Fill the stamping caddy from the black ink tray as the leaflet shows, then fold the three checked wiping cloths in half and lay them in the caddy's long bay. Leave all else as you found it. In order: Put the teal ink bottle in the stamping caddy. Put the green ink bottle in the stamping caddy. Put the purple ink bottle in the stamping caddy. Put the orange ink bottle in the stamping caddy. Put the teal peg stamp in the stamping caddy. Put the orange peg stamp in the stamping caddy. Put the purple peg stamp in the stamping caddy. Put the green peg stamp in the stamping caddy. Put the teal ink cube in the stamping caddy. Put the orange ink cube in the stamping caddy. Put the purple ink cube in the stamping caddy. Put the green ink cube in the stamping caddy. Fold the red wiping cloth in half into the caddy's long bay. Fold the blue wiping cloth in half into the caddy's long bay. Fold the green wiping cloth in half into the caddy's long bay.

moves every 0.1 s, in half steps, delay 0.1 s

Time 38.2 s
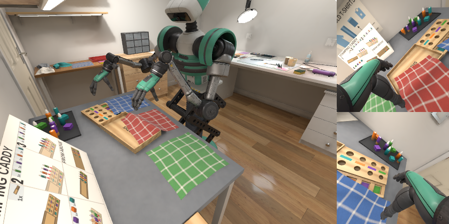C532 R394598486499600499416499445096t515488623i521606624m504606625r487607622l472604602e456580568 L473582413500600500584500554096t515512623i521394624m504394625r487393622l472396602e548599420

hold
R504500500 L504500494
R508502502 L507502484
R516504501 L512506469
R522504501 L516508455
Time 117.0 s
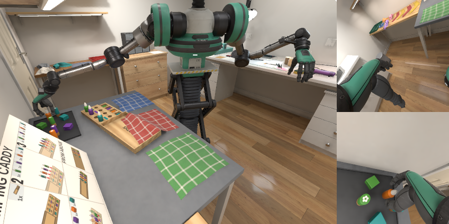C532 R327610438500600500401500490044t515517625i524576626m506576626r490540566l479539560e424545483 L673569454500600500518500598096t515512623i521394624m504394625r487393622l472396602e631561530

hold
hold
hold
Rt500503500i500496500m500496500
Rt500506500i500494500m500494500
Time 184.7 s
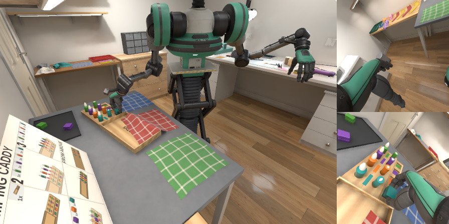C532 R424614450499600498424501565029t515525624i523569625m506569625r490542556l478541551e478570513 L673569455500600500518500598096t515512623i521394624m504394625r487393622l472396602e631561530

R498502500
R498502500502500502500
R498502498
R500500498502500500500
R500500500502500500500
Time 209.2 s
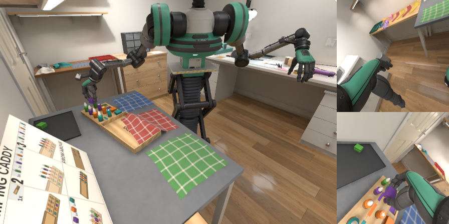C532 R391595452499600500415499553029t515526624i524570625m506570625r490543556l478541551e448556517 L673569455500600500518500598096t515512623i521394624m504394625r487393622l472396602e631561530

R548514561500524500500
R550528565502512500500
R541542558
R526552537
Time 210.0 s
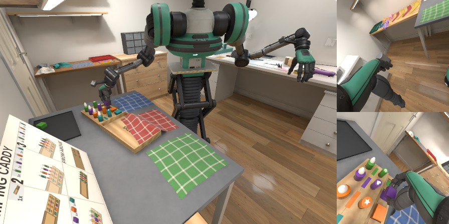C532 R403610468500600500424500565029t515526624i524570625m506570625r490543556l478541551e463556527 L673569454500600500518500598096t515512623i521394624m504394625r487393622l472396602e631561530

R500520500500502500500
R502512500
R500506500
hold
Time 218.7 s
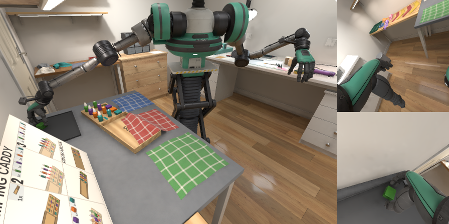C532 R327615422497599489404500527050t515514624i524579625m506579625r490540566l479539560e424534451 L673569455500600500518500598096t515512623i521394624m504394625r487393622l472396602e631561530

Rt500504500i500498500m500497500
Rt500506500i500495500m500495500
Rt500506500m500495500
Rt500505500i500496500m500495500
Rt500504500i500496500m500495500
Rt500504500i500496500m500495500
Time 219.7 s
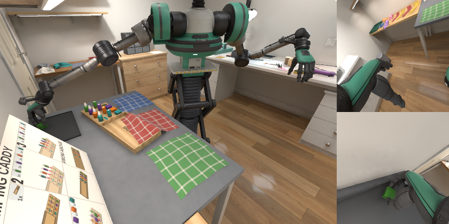C532 R327615422497599490404500527031t515523625i524570625m506569626r490540566l479539560e424534451 L673569455500600500518500598096t515512623i521394624m504394625r487393622l472396602e631561530

Rt500509498i499498499m500496498r500500499l500500499
Rt501516496i499496499m500493498r500500497l500500497
Rt501518496i499492499m500491498l501500497
Rt501512497i500494499m500494498l501500499
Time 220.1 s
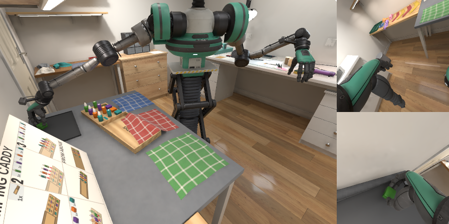C532 R327615421497599490404500527029t515525624i523570625m506569625r490540564l478539558e424534451 L673569454500600500518500598096t515512623i521394624m504394625r487393622l472396602e631561530

Rt500503499i500498499m500498499r500500501l500500501
Rt500498500i500501500m500501500r500500502
Rt500498500i500502500m500502500l500500502
Rt500498500i500503500m500503500l500500501
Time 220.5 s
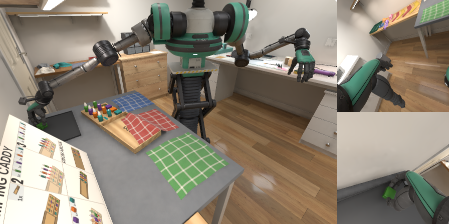C532 R327615421497599489404500527031t515524624i524570625m507569625r490540564l478539558e424534451 L673569455500600500518500598096t515512623i521394624m504394625r487393622l472396602e631561530

Rt500497500i500504500m500503500
Rt500493500i500506500m500506500
Rt500492500i500506500m500507500r500500501
Ri500505500l500500501
hold
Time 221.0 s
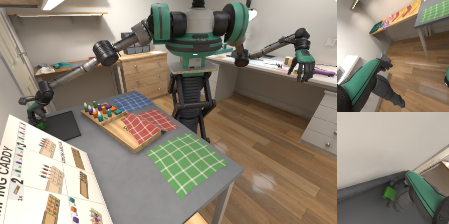C532 R327615422497599490404500527046t515516624i524577625m507577625r490540565l478539559e424534451 L673569455500600500518500598096t515512623i521394624m504394625r487393622l472396602e631561530

hold
Rm500501500
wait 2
Re500496492 L500500500
Re501488484 L500504500
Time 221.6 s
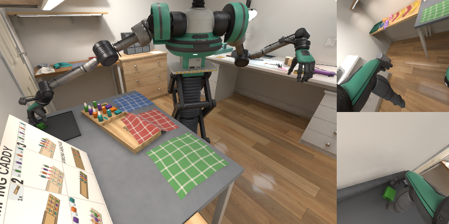C532 R327615422497599490404500527050t515514624i524579625m507579625r490540566l478539560e424534451 L673569455500600500518500598096t515512623i521394624m504394625r487393622l472396602e631561530

R500498498e501486480 L500506500
Re497492484 L500506500
R498500498 L500506500
Re500502500
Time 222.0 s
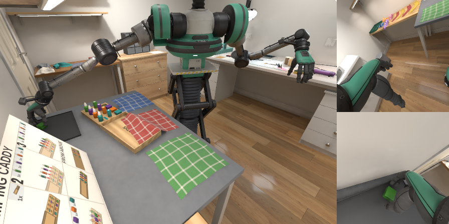C532 R327615421497599490404500527050t515514624i524579625m507579625r490540566l478539560e424532448 L673570454500600500518500598096t515512623i521394624m504394625r487393622l472396602e631562530

hold
hold
hold
hold
hold
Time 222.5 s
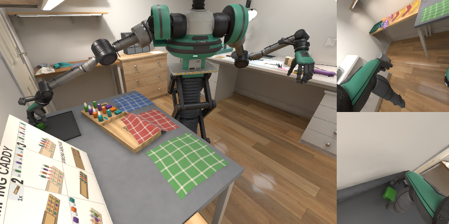C532 R326615421497599489404500527050t515514624i524579625m507579625r490540566l478539560e424532448 L673571454500600500518500598096t515512623i521394624m504394625r487393622l472396602e631563530

hold
R500500496
R502498492
R501496490500502498500e497522526
R500492492498504498500e498530540
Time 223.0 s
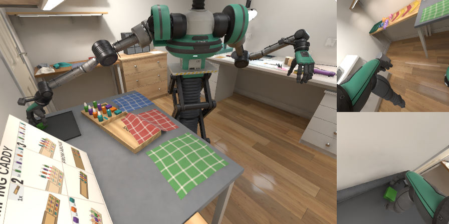C532 R327614420498599489404501528050t515514624i524579625m507579625r490540566l478539560e424534450 L673571455500600500518500598096t515512623i521394624m504394625r487393622l472396602e631563530

R500488500498504500500e495534548
R500482502498504500500e497526546
R500478508500504502500e497522546
R501480510500504502500
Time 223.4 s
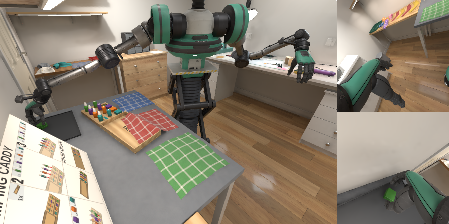C532 R327611420497599489405501530050t515514624i524579625m507579625r490540566l478539560e423540460 L673571455500600500518500598096t515512623i521394624m504394625r487393622l472396602e631563530

R501478510
R500486506
hold
R500498500
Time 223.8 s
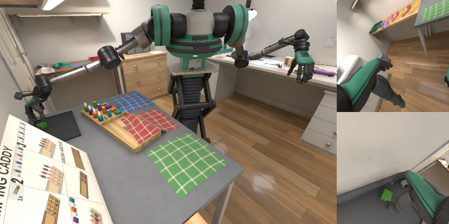C532 R327608421496599489405500531050t515514624i524579625m507579625r490540566l478539560e423542464 L673571455500600500518500598096t515512623i521394624m504394625r487393622l472396602e631563530

R500500500500502500500
hold
R500500500
R502508500e504516500 L500508500e500508500
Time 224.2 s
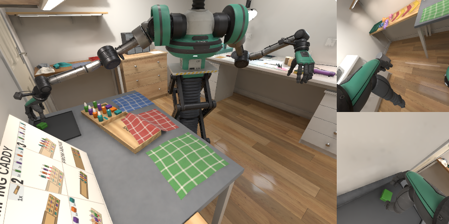C532 R327608421496599489405500532050t515514624i524579625m507579625r490540566l478539560e423541464 L673571455500600500518500598096t515512623i521394624m504394625r487393622l472396602e631563530

R502524500e508536498 L500524500e500522500
R500536500e508550494 L500536500e500534500
R498532500e508548494 L500530500e502532498
R500518498e508532494 L500514500e502520498
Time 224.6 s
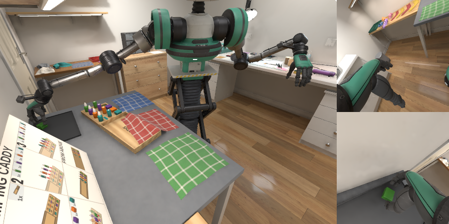C532 R327613422496599489405500532050t515514624i524579625m507579625r490540566l478539560e424547463 L673576455500600500518500598096t515512623i521394624m504394625r487393622l472396602e631566530

Re506512496
R500496500
hold
hold
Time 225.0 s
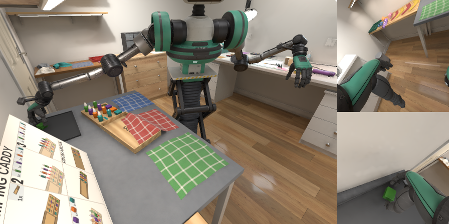C532 R327614421496599489405500532050t515514624i524579625m507579625r490540566l478539560e425551462 L673577455500600500518500598096t515512623i521394624m504394625r487393622l472396602e631569530

R502506500500498500500
R502510498
R502510500
R500508500
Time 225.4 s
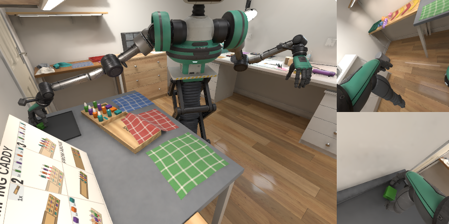C532 R327616421496599488405500531050t515514624i524579625m507579625r490540566l478539560e425552462 L673577455500600500518500598096t515512623i521394624m504394625r487393622l472396602e631569530

R500506500
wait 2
Rt500503500i500498500m500498500
Rt500505500i500495500m500495500
hold
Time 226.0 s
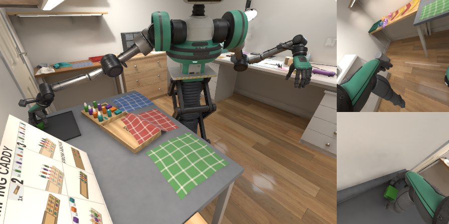C532 R327617421496599489405500531049t515515624i524579625m507579625r490540566l478539560e425551462 L673577455500600500518500598096t515512623i521394624m504394625r487393622l472396602e631569530

Rt500504500i500496500m500496500
Rt500503500i500496500m500496500
Rt500503500i500496500m500496500
Rt500503500i500496500m500496500
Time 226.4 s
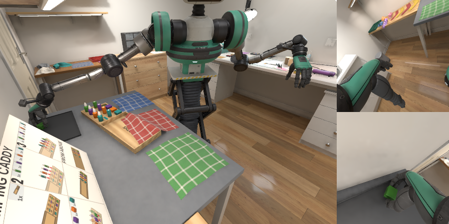C532 R327617421496599488405500531038t515520624i524573625m507573625r490540566l478539560e425551462 L673577455500600500518500598096t515512623i521394624m504394625r487393622l472396602e631569530

Rt500503500i500496500m500496500
Rt500503500i500496500m500496500
Rt500499500i500496500m500496500
Rt500503500i500499500m499499500
Rt501511498i499497499m499497499r500501498l501500498
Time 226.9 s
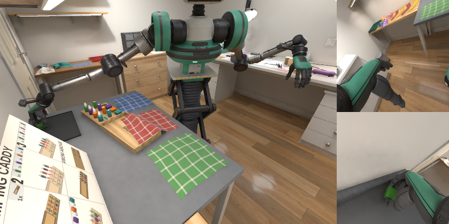C532 R327617421496599488405500531032t515521624i524568625m507568625r490540566l478539560e425551462 L673577455500600500518500598096t515512623i521394624m504394625r487393622l472396602e631569530

Rt501518496i499495498m499495497r500500497
Rt501517496i499494498m500494497l501501497
Rt501517496i499491498m500491497r500500497
Rt501516496r500500497l501500498
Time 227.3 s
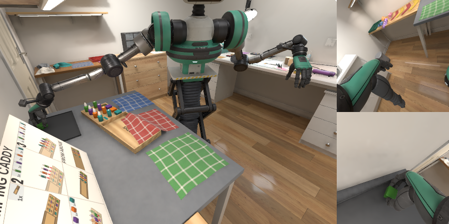C532 R327617421496599489405500531029t515524624i523569625m506569625r490540563l479540557e425551462 L673577455500600500518500598096t515512623i521394624m504394625r487393622l472396602e631569530

Rr500500497l500500498
Rr500500497l500500498
hold
R500498500r500501497l500501498
R500488500
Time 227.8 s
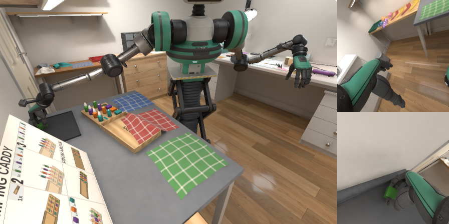C532 R327617421496599488405500531029t515524624i523568625m506568625r491540560l479540554e425551462 L673577455500600500518500598096t515512623i521394624m504394625r487393622l472396602e631569530

R500476500
R506460506r499501498l500501498
R515450511
R532444526
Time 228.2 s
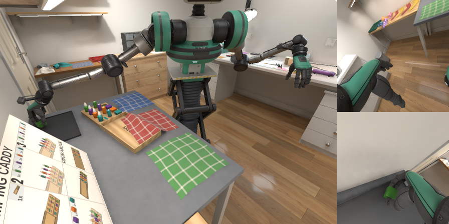C532 R327612421496599488405500531029t515524624i523568625m506568625r490541557l479541552e425553465 L673577455500600500518500598096t515512623i521394624m504394625r487393622l472396602e631569530

R548444541r500502499
R563442557
R572444564500504498500
R578462572500512498500
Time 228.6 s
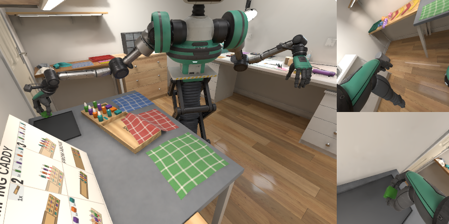C532 R339599431495599488405499531029t515524624i523568625m506568625r490543556l478542551e432563485 L673577455500600500518500598096t515512623i521394624m504394625r487393622l472396602e631569530

R584484573500520498500
R588498575500524498500
R588502575500524498500
R588502575500524498500e569528554
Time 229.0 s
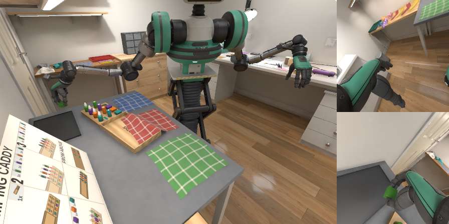C532 R356596446494599488410500544029t515524624i523568625m506568625r490543556l478542551e445572497 L673577455500600500518500598096t515512623i521394624m504394625r487393622l472396602e631569530

R588502575500524498500e569522552
R588500573500526498500e573518548
R588502573500524498500e577516546
R586508573500518498500e585510547
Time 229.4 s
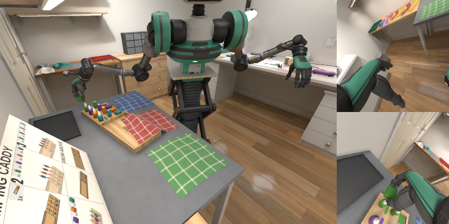C532 R374596461492599489419500559029t515524624i523568625m506568625r490543556l478542551e461576508 L673577455500600500518500598096t515512623i521394624m504394625r487393622l472396602e631569530

R582520570502512498500e589504549
R569534558e577486558
R555546545500502498500t500516496m500492498e558468565
R532554528e531466554
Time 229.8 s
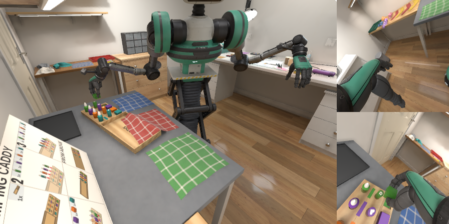C532 R390601474491599490424500565029t515524624i523568625m506568625r490543556l478542551e477573520 L673577455500600500518500598096t515512623i521394624m504394625r487393622l472396602e631569530

R513556513e510472535
R504548504e497482520
R502536500500500500500e495488514
R500524498e493490510
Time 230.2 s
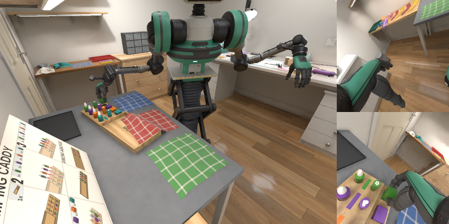C532 R393611477492599490424501565029t514524624i523568625m507568625r490543556l478542551e478569526 L673577455500600500518500598096t515512623i521394624m504394625r487393622l472396602e631569530

R500518500e490490509
Re494492506
hold
hold
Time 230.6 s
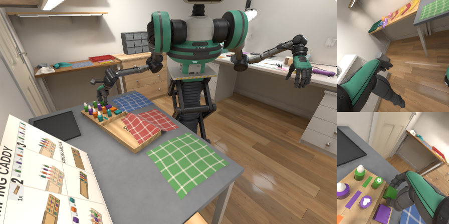C532 R393614477492599489424501565029t514524624i523568625m507568625r490543556l478542551e477567527 L673577455500600500518500598096t515512623i521394624m504394625r487393622l472396602e631569530

R500500500
hold
R500500500500502500500e492496502
R500500500502502500500e486490507
Re484488509
R498500500502502500500e484488507
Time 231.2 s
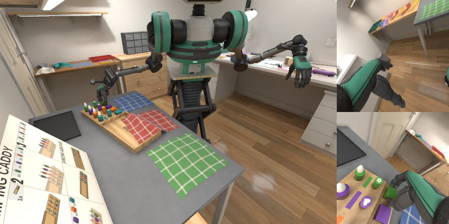C532 R393615477492599490425500566029t514524624i523568625m507568625r490543556l478542551e475566528 L673577455500600500518500598096t515512623i521394624m504394625r487393622l472396602e631569530

Re488494503
hold
R500502500502502498500
hold
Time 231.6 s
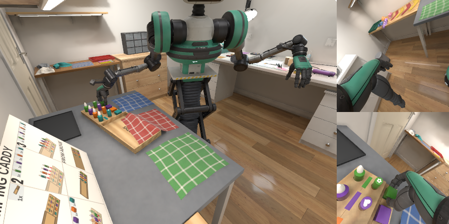C532 R393615477492599491425500566029t514524624i523568625m507568625r490543556l478542551e474565529 L673577455500600500518500598096t515512623i521394624m504394625r487393622l472396602e631569530

R500500498
hold
R500500498502502500500
R500500500
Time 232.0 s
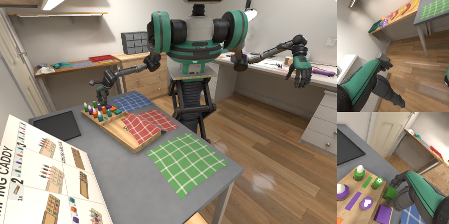C532 R393615477493599492426500567029t514524624i523568625m507568625r490543556l478542551e473565528 L673577455500600500518500598096t515512623i521394624m504394625r487393622l472396602e631569530

R500500500500500500500
hold
Rt502516496m499491496
hold
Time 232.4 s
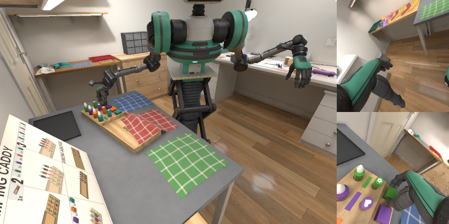C532 R393615477493599492426500568029t514524624i523568625m507568625r490543556l478542551e473566528 L673577455500600500518500598096t515512623i521394624m504394625r487393622l472396602e631569530

hold
R502502500
R502504500
R500504500
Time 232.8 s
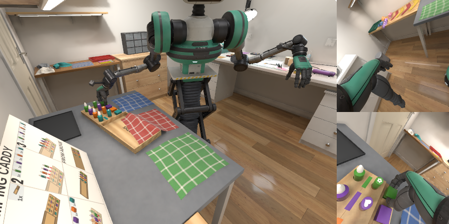C532 R393615477493599492426500568029t515524624i523568625m506568625r490543556l478542551e473566528 L673577455500600500518500598096t515512623i521394624m504394625r487393622l472396602e631569530

R500504500
R500504500
hold
R500502500m500493498
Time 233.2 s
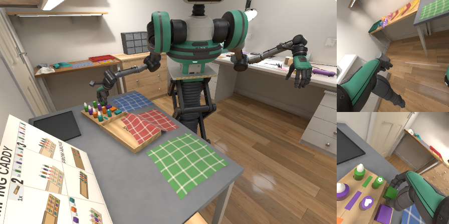C532 R393616477492599492426500567029t515524624i523568625m506568624r490543556l478542551e473566528 L673577455500600500518500598096t515512623i521394624m504394625r487393622l472396602e631569530

hold
hold
hold
R500498500498500502500
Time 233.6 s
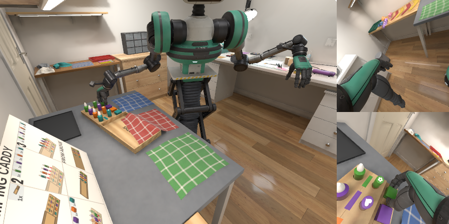C532 R393616477493599492426500567029t515524624i523568625m506568625r490543556l478542551e473566528 L673577455500600500518500598096t515512623i521394624m504394625r487393622l472396602e631569530

hold
R500498500498498502500
Re499490510
R500500500498498502500e493484512
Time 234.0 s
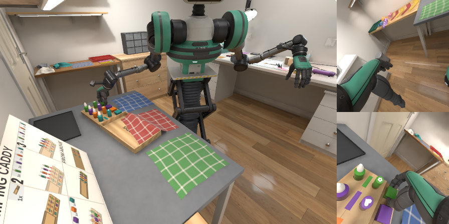C532 R393616477491599491426500567029t515524624i523568625m506568625r490543556l478542551e474565528 L673577455500600500518500598096t515512623i521394624m504394625r487393622l472396602e631569530

Re491482515
R500498500t500516496
R500498500498498500500e496490508
hold
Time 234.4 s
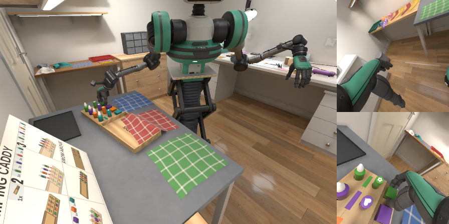C532 R393616477491599490425499566029t515524624i523568625m506568625r490543556l478542551e472562531 L673577455500600500518500598096t515512623i521394624m504394625r487393622l472396602e631569530

R500500502498498502500
R500498502498500502500
R502498502498500502500
R500498500498498502500
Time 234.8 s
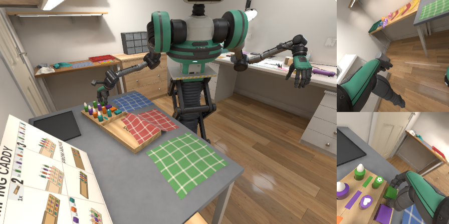C532 R393616477490599489425500566029t515524624i523568625m506568625r490543556l478542551e473562531 L673577455500600500518500598096t515512623i521394624m504394625r487393622l472396602e631569530

R500500500498498502500e498492506
Re495488510
R500500500498500500500
R500498500498498502500
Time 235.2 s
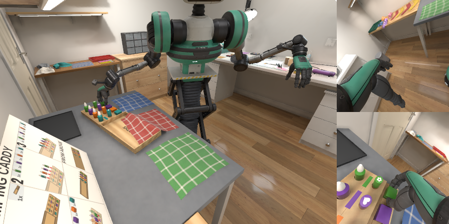C532 R393616477489599487424500565029t515524624i523568625m506568625r490543556l478542551e473560533 L673577455500600500518500598096t515512623i521394624m504394625r487393622l472396602e631569530

R500498500498498502500e498490508
Re493484510
hold
hold
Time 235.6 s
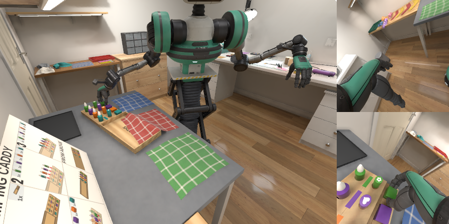C532 R393616477488598486424500565029t515524624i523568625m506568625r490543556l478542551e472558534 L673577455500600500518500598096t515512623i521394624m504394625r487393622l472396602e631569530

hold
hold
R500500500
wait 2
R500500500500502500500
hold
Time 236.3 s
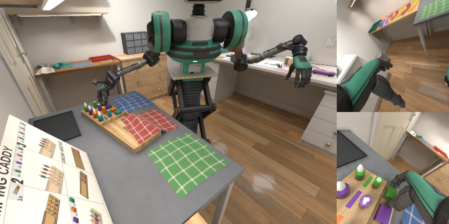C532 R393616477488598486424500565029t515524624i523568625m506568625r490543556l478542551e472558534 L673577455500600500518500598096t515512623i521394624m504394625r487393622l472396602e631569530

R500498500
hold
hold
R500502502
hold
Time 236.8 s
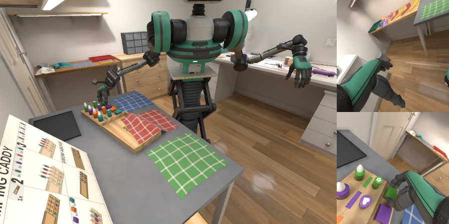C532 R393616477488598486424500565029t515524624i523568625m506568625r490543556l478542551e472558534 L673577455500600500518500598096t515512623i521394624m504394625r487393622l472396602e631569530

R500502500
R500502500
R500504500
R500504500
